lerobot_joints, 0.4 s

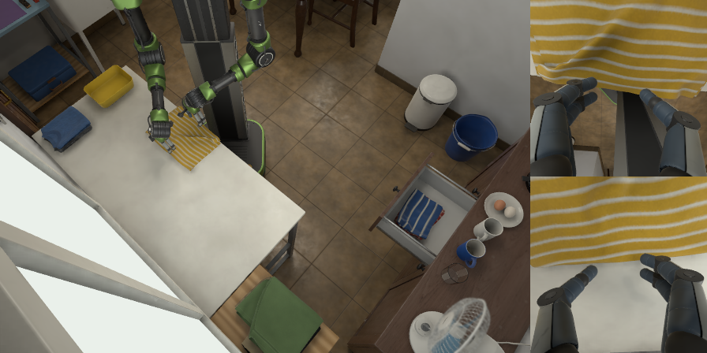R joints -9 -9 88 -25 -112 -43, 336 -220 311, -3 2 -100, 67 75 0, 59, tips 0 -39 146, 12 38 146, -12 38 147. L joints -60 -12 92 39 -69 96, 188 -87 312, 4 -2 -100, -67 -75 -2, 59, tips 0 39 145, 12 -37 146, -12 -38 146. Torso joints 842. Base. Camera 1211 321 1827, -42 -3 -91, -1 100 -3
{"right_j1.pos": -9.0, "right_j2.pos": -8.5, "right_j3.pos": 88.5, "right_j4.pos": -24.7, "right_j5.pos": -111.8, "right_j6.pos": -42.6, "right_grip.pos": 47, "right_thumb_x.pos": 0.0, "right_thumb_y.pos": -38.8, "right_thumb_z.pos": 145.6, "right_index_x.pos": 11.5, "right_index_y.pos": 37.7, "right_index_z.pos": 146.4, "right_middle_x.pos": -11.5, "right_middle_y.pos": 37.7, "right_middle_z.pos": 146.5, "left_j1.pos": -59.9, "left_j2.pos": -11.8, "left_j3.pos": 91.7, "left_j4.pos": 39.1, "left_j5.pos": -68.9, "left_j6.pos": 96.4, "left_grip.pos": 47, "left_thumb_x.pos": 0.0, "left_thumb_y.pos": 38.9, "left_thumb_z.pos": 145.4, "left_index_x.pos": 11.5, "left_index_y.pos": -37.5, "left_index_z.pos": 146.3, "left_middle_x.pos": -11.5, "left_middle_y.pos": -37.5, "left_middle_z.pos": 146.4, "t1.pos": 842.0, "forward.pos": 0.0, "left.pos": 0.0, "turn_left.pos": 0.0}

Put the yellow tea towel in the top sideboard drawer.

{"right_j1.pos": -8.9, "right_j2.pos": -8.4, "right_j3.pos": 87.2, "right_j4.pos": -24.5, "right_j5.pos": -110.7, "right_j6.pos": -42.1, "right_grip.pos": 48, "right_thumb_x.pos": 0.0, "right_thumb_y.pos": -38.4, "right_thumb_z.pos": 145.6, "right_index_x.pos": 11.5, "right_index_y.pos": 37.7, "right_index_z.pos": 146.4, "right_middle_x.pos": -11.5, "right_middle_y.pos": 37.8, "right_middle_z.pos": 146.6, "left_j1.pos": -60.0, "left_j2.pos": -11.3, "left_j3.pos": 90.1, "left_j4.pos": 39.4, "left_j5.pos": -68.0, "left_j6.pos": 95.7, "left_grip.pos": 47, "left_thumb_x.pos": 0.0, "left_thumb_y.pos": 38.5, "left_thumb_z.pos": 145.4, "left_index_x.pos": 11.5, "left_index_y.pos": -37.9, "left_index_z.pos": 146.3, "left_middle_x.pos": -11.5, "left_middle_y.pos": -37.6, "left_middle_z.pos": 146.4, "t1.pos": 842.0, "forward.pos": 0.0, "left.pos": -0.1, "turn_left.pos": 0.0}
